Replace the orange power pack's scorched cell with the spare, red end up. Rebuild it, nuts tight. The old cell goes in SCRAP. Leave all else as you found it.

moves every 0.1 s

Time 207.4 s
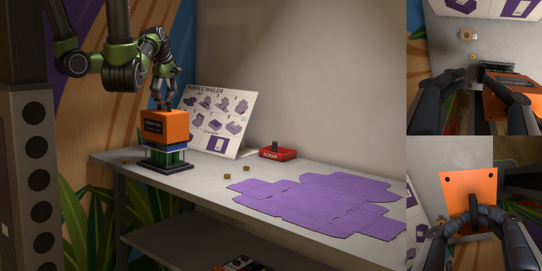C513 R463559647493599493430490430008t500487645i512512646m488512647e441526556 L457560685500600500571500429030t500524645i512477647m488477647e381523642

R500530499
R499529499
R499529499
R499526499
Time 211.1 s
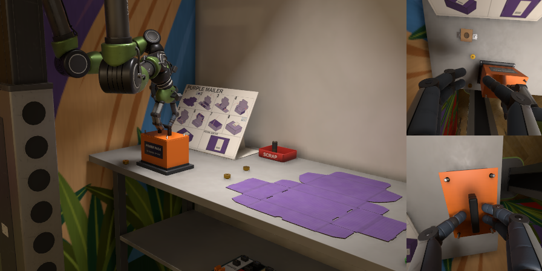C513 R463580647493599493430490430027t500477645i512522646m488521647e441526553 L457560685500600500571500429030t500524645i512477647m488477647e381523642

R499486500 L496511500
R500473499500501500500t500499500i500501500m500502500 L494524500
R502460498499508499500 L493541500
R506457495499517499500i500501500 L494553500
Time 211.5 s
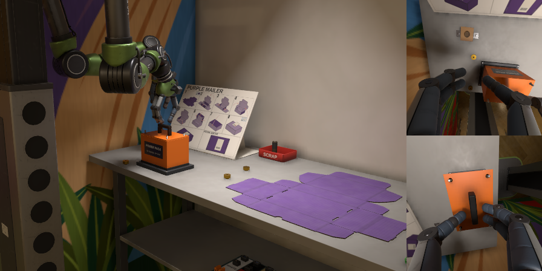C513 R463572647493600493427490432029t500476645i512522647m488523647e441526553 L456568685500600500571500429030t500524645i512477647m488477647e379524641

R516471489498531497500 L495562500499501499500
R526489483498543496500 L497566500
R533507479497552496500 L498567499
R536516477498556495500 L499566499
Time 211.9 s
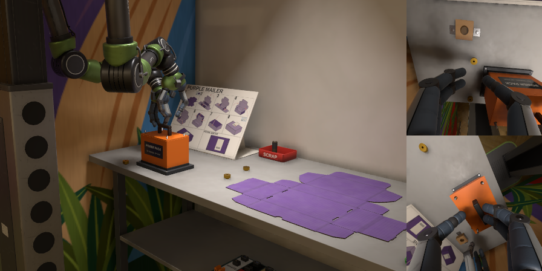C513 R471569642493600494405492471030t500476645i512523647m488523647e441526556 L455589685500600499570499429030t500524645i512477647m488477647e378524640

R537520476499557495500 L499562498
R537522476502557494500 L499555498
R537522475507558493500 L499543499
R537522475511558492500 L499531499
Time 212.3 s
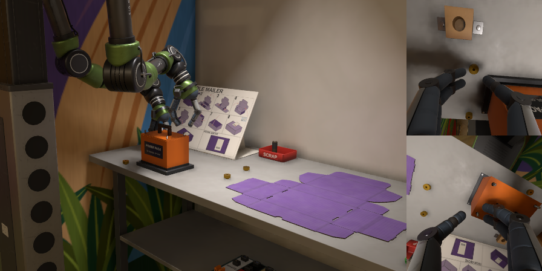C513 R482575636496600499403496525030t500476645i512523647m488523647e443526558 L455604685500600499570499429030t500524645i512477647m488477647e381523643

R537522475513558492500 L499519499
R537522475514558493500
R536522475514558495500
R536523475514558497500
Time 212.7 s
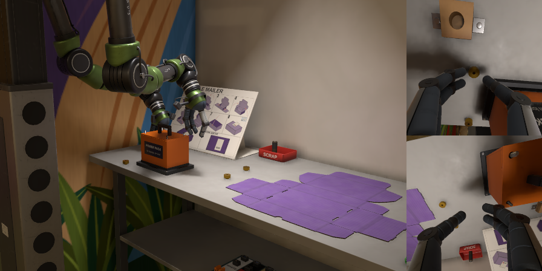C513 R495583628508599515442492581030t500476645i512523647m488523647e444526556 L455609685500600499570499429030t500524645i512477647m488477647e382522644

R536523475513558499500
R537523476512558501500
R537522476511557503500
R537522476511557505500
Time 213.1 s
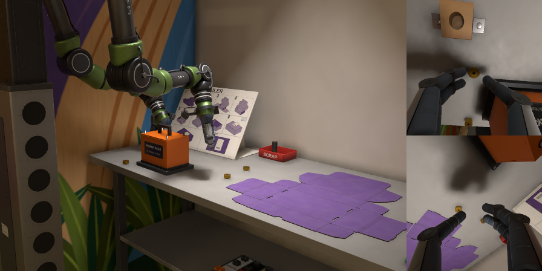C513 R507590621518596520501479598030t500476645i512523647m488523647e446526557 L455609685500600499570499429030t500524645i512477647m488477647e382522644

R535524477510557506500
R533527478509557508500
R528533482506556511500
R522536486502554515500
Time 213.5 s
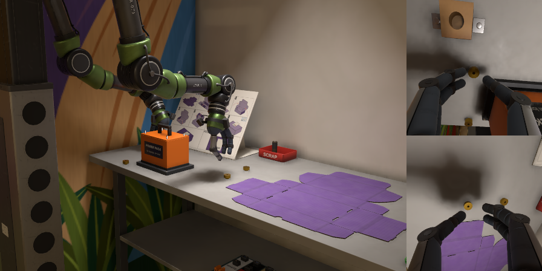C513 R516598616521596518552474581030t500476645i512523647m488523647e453524560 L455609685500600499570499429030t500524645i512477647m488477647e382522644

R515533492495544518500
R509528497488533521500
R504518499488521519500
R501509499491512513500
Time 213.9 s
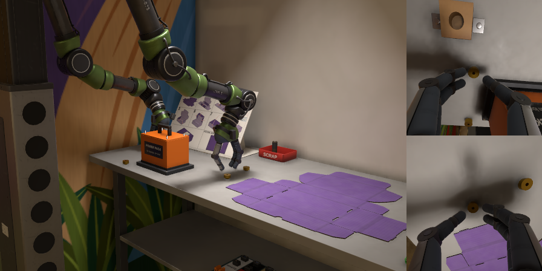C513 R521609614503600502585496552030t500476645i512523647m488523647e469518571 L455609685500600499570499429030t500524645i512477647m488477647e382522644

hold
hold
hold
hold
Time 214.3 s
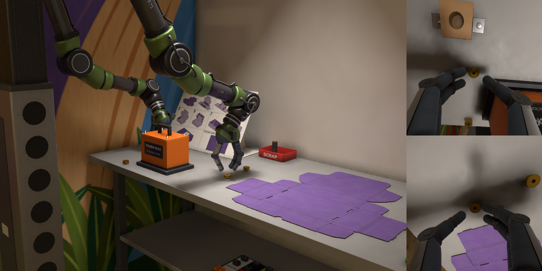C513 R520609613500600500587500549030t500476645i512523647m488523647e474516574 L455609685500600499570499429030t500524645i512477647m488477647e382523644

hold
hold
hold
R499500500 L499500499
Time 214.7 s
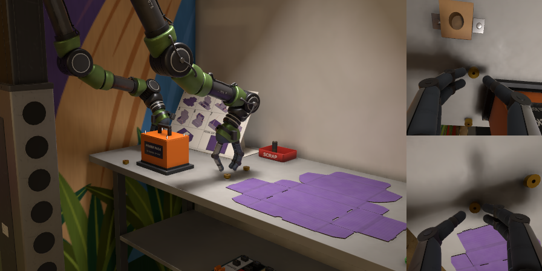C513 R520609613500600500587500549030t500476645i512523647m488523647e474516574 L455609685500600499570499429030t500524645i512477647m488477647e382522644

R498506500500499500500 L500507498
R498514500 L500514498501500500500
R498518500 L500519498
R499518500t500504500i500496500m500495500 L500518499t500496500i500505500m500504500
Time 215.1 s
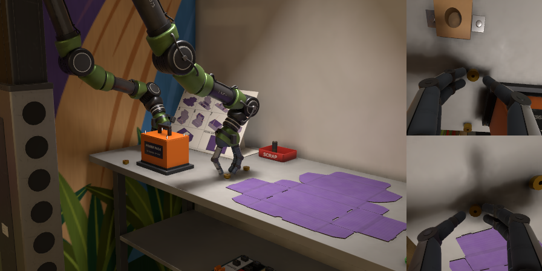C513 R520613613500600499587500550030t500476645i512523647m488523647e476514576 L455613685500600500570500429030t500524645i512477647m488477647e383522645

R499513500i500495500m500494500 L500513499m500505500
R499507500t500504500i500495500 L500508499t500496500i500505500m500505500
Rt500504500i500495500m500494499 Lt500496500i500505500m500505500
Rt500504500i500495500 Lt500496500i500505500m500505500
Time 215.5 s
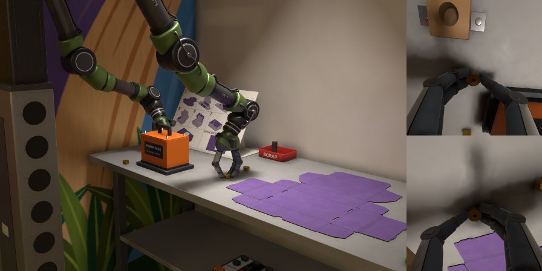C513 R520616614500600499587500550019t500481645i512517647m488517647e479512578 L455616685500600500570500429018t500519645i512483647m488483647e385521646

Rt500501500i500499500m500499500 Lt500500501i500501500m500501500
Rt500505498i500497498m500495498 Lt500495498i500504498m500504498
R499498499t500511496i500493497m500490497 L499498500t500489496i500508497m500508497
R499496499t500514494i500490496m500488495 L499496500t500486494i500511496m500511496
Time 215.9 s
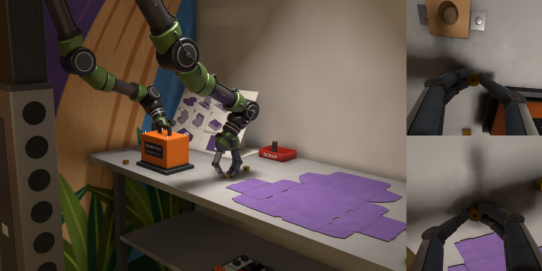C513 R520616614500600499587500550016t500483645i512515646m488517647e479512578 L455617684500600500570500429015t500517645i512485646m488485646e385521646

Rt500508497i500495498m500491497
R499497499t500508497i500494498m500490497 Lt500487495i500511496m500512496
hold
hold
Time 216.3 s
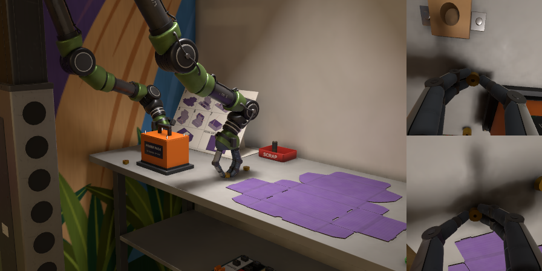C513 R520615614500600500587500550015t500483644i512514646m488517647e478513577 L455616684500600500570500429014t500516644i512485646m488485646e384522645

hold
R498489500504501496500 L500491500500496500500
R497479500507502492500 L500483500500493500500
R489469500510504489500 L499474499500489500500
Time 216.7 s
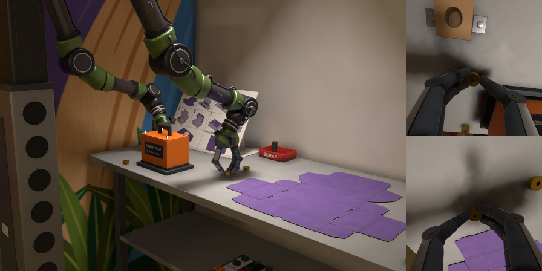C513 R520612614504600504587494549015t500483644i512514646m488517647e473516574 L456613685500600500573500432014t500516644i512485646m488485646e383522644

R475461503512509489500t500510497i500493498m500489496 L498467497500484500500
R460457506512512491500t500511496i500492498m500488496 L498463497500480500500
R449457510511515495500t500513495i500491497m500486495 L499461496500478500500
R443459513509516499500 L500460495500477500500
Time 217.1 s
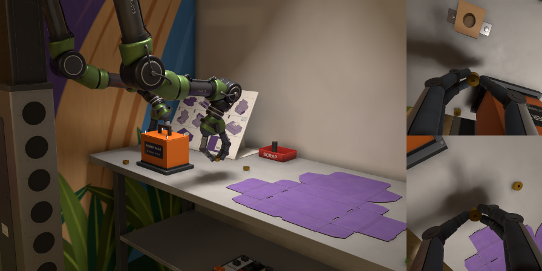C513 R511601616514598514591482538014t500484644i512514646m488516647e455524560 L455603684500600500584500446014t500516644i512485646m488485646e377524639

R441461514508516502500m500487495 L501460494500477500500
R441462514508516504500 L502461491500476500500
R441462514507516506500 L502461488500476500500
R440462514506516507500 L503462484500476499500
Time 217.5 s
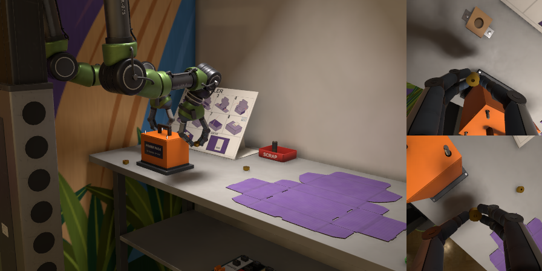C513 R493589620515597519596482520014t500484644i512514646m488516647e442526550 L456591682500600500595500469014t500516644i512485646m488485646e372525634

R440462514504516508500 L502465480500477500500
R442465514500515509500 L504468475500477499500
R446471514495514510500 L504472472500477500500
R455482512489512511500 L505476468500476500500
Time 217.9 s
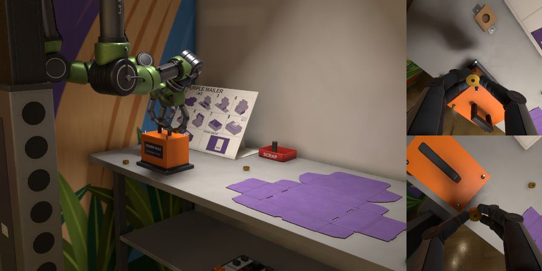C513 R475578625510598518599490503014t500484644i512514646m488516647e438526544 L457581675500600500600500494014t500516644i512485646m488485646e367526629

R469496510484509511500 L506481466500476500500
R482505506484506509500 L506489468500478500500
R491507503 L505500476500482499500
R496504501494502503500 L502507484500487499500
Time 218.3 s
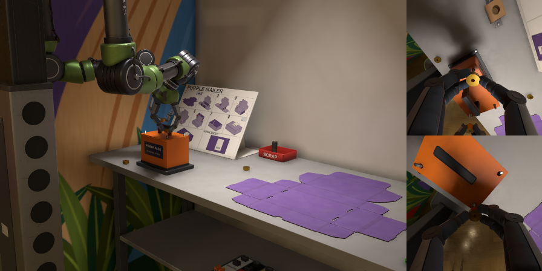C513 R466578627500600501600500496014t500484644i512514646m488516647e441526550 L459577665500600500598500520014t500516644i512485646m488485646e363526627

R498501500
hold
hold
hold
